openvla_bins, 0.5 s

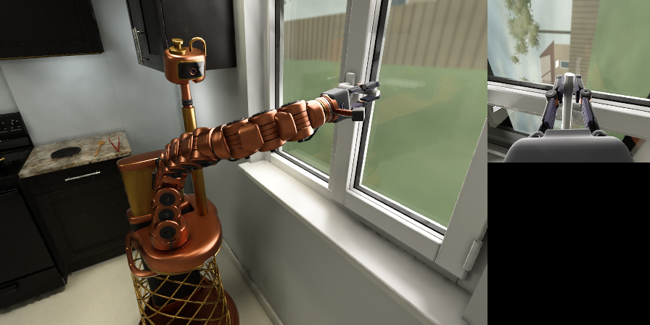R 324 -180 658, 91 -37 19, 26 87 42, 18. Camera 1553, -5 -90 -43

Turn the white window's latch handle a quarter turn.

130 133 130 147 124 136 122
